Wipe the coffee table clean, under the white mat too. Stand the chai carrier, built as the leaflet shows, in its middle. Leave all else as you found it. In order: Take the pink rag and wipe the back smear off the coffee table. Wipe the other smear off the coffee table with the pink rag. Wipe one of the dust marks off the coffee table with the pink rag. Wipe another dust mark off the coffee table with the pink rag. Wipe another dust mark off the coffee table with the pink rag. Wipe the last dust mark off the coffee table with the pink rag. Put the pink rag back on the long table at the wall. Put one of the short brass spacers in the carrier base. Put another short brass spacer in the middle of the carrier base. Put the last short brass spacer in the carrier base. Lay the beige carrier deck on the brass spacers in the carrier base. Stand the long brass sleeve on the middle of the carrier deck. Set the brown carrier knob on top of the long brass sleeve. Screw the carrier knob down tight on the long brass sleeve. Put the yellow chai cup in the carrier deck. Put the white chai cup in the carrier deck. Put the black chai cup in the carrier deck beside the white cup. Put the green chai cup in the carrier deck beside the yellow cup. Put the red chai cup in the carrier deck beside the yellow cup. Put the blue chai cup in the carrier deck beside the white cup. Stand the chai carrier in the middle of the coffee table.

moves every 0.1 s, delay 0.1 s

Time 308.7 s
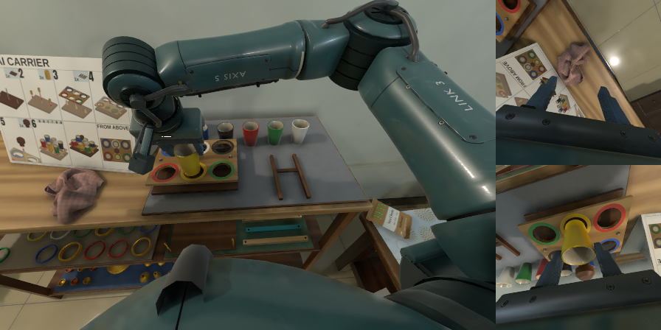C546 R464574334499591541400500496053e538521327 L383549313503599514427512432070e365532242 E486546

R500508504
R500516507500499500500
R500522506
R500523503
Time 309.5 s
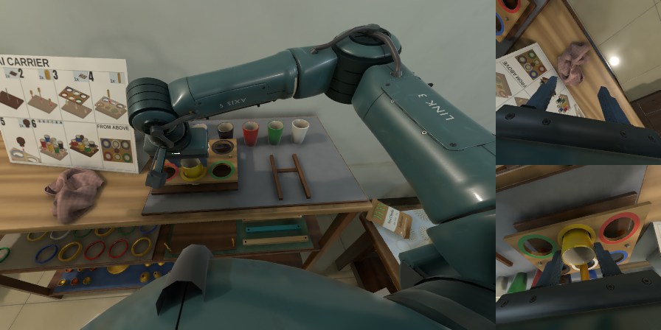C546 R464586337498591541400500495053e538527328 L383549313503599514427511432070e365532242 E486546

hold
hold
R500501500500500501510
R500501500500500501508
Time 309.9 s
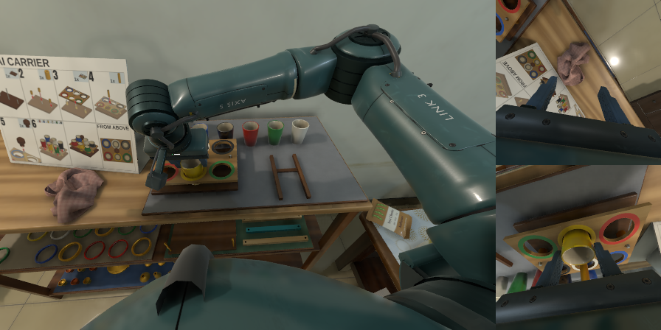C546 R464586336498591541400500495053e538527328 L383549313503599514427511432070e365532243 E486546

R500501501
hold
R500491500
R500476500
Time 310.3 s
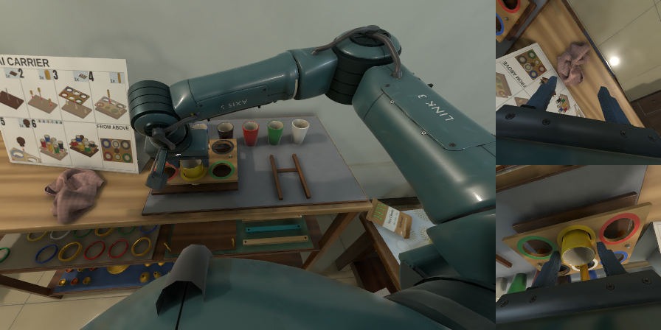C546 R464586336498591541400500495061e538527328 L383549313503599514427511432070e365532242 E486546

R502462501
R505453503
R511454507498502500509
R520463511495505501500
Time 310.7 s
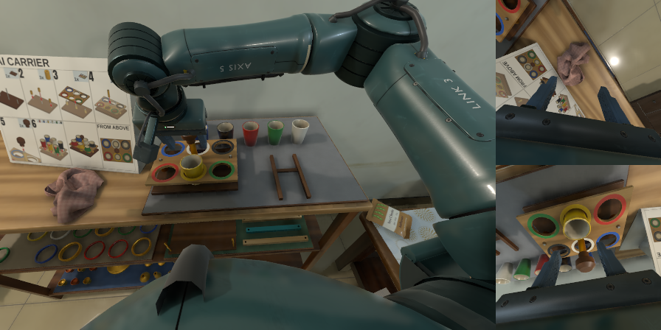C546 R467566338498592540400499496061e542518326 L383549313503599514427512432070e365532243 E486546

R528476516493509502500
R535487520490511503500
R541494523489513504500
R544499525489513504500
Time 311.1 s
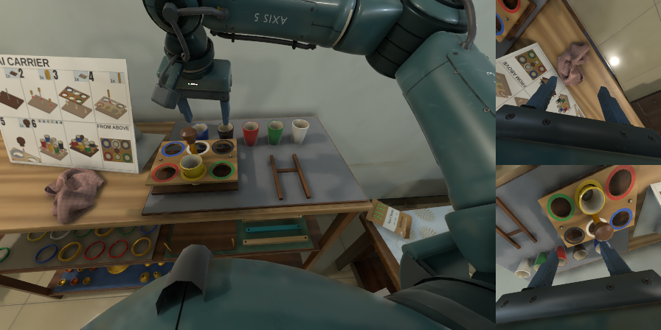C546 R480559345498596529401496510070e552517327 L383549313503599514427512432070e365532242 E486546

R545501525489513503500
R545501525489513503500
R544500525489513504500
R545500526489513504500
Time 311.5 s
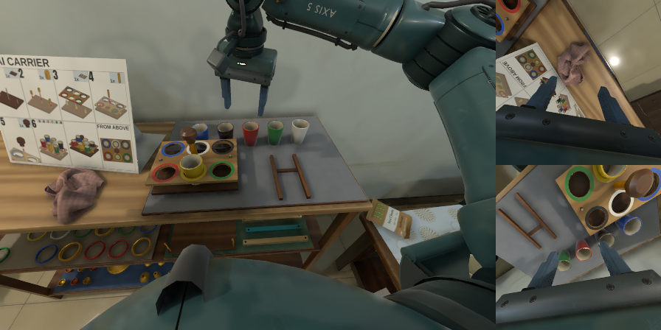C546 R500559355497599513405493530070e568521326 L383549313503599514427512432070e365532242 E486546

R545500526489512503500
R544501525489513503500
R543501525489513504500
R543501525489513504500
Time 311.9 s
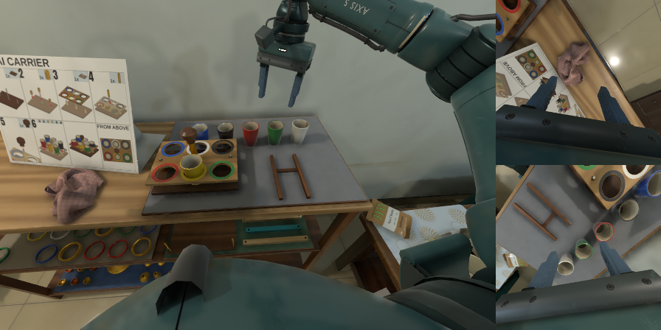C546 R519559366491600496413494550070e579526324 L383549313503599514427512432070e365532242 E486546

R540506523489513503500
R534514519490512503500
R526525515492509502500
R520538512e506512498
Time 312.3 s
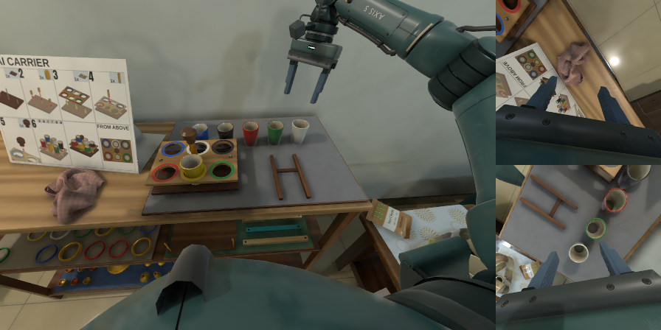C546 R537565376483597481425500567070e582530324 L383549313503599514427512432070e365532242 E486546

R512543508500501500500e509515497
R505538503
R500526500
R500512500
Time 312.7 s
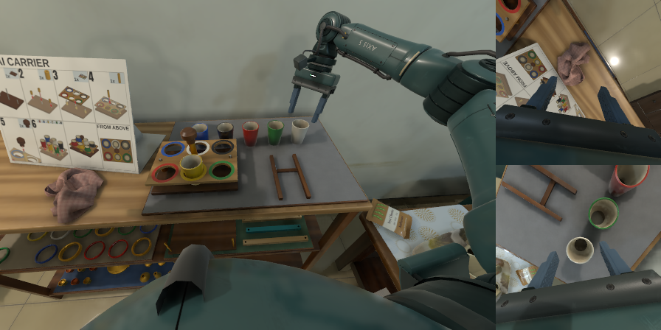C546 R540580378482597481426500567070e584535323 L383549313503599514427511432070e365532242 E486546

hold
hold
hold
R500506501
R500513501
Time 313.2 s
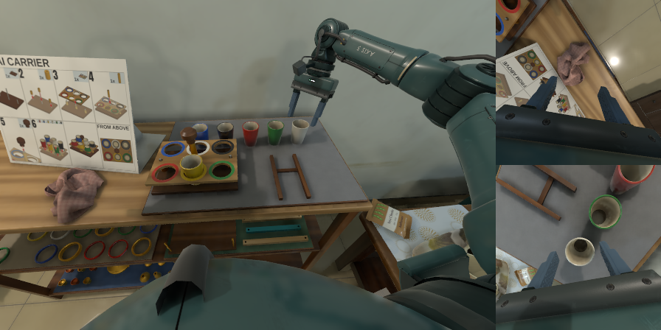C546 R540582378482597481426500567070e584537323 L383550313503599514427511432070e365532242 E486546

R501516501
R501514501500500500460
R500509501500500500460
R500505500500500500460
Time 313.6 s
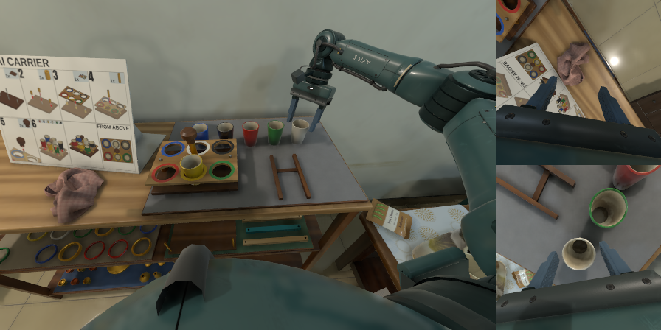C546 R541588379482597481426500567066e584539323 L383550313503599514427511432070e365532242 E486546

R500502500500500500460
R500501500500500500490
R500501500500500500490
R500501500500500500490
hold
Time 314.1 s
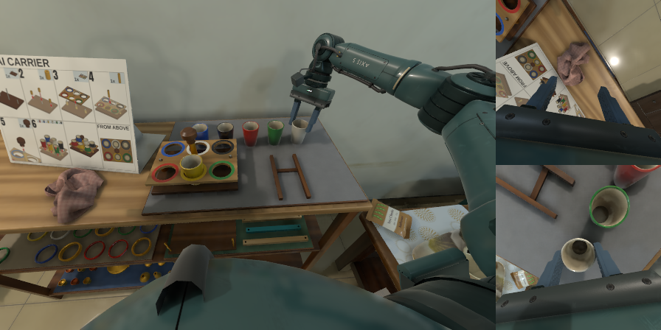C546 R541589379482597481426500567051e585540323 L383550313503599514427511432070e365532243 E486546

hold
R500487500
R499471500
R493459498
R485457496
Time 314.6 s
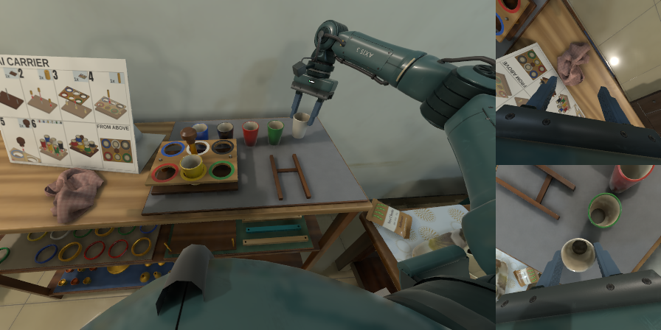C546 R539578379482597481426499567051e583536323 L383549313503599514427511432070e365532242 E486546

R473463493500498500500
R462474489500495500500
R455487487500494500500
R452495487500495500500
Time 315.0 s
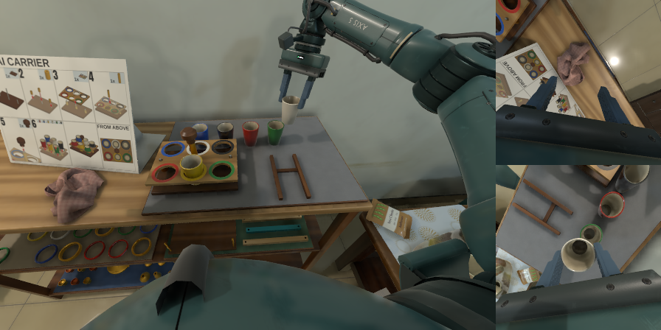C546 R527566375483597481423500564051e578531325 L383549313503599514427511432070e365532242 E486546

R452499487500496500500
R452500487500496500500
R452500487500495500500e468495505
R453500488500495501500e467496504
